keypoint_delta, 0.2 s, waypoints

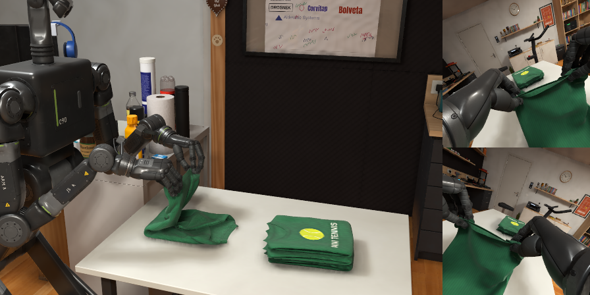R -130 561 1306, 53 82 23, 85 -50 -20, 0, tips 14 38 126, 20 52 126, 4 53 126, -13 47 121, -28 48 109. L -86 563 1440, 33 82 -48, -82 49 28, 1, tips 15 -35 125, 21 -51 126, 3 -51 126, -13 -47 122, -28 -49 109. Base. Camera 1531, 0 32 95, 100 0 0

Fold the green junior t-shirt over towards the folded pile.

R494498502500499500500499500t505537482i499480491m501491495r500501501l500500500 L494497502504498498497503501t504465483i498519491m502509495r500501499l500500500 B500500500
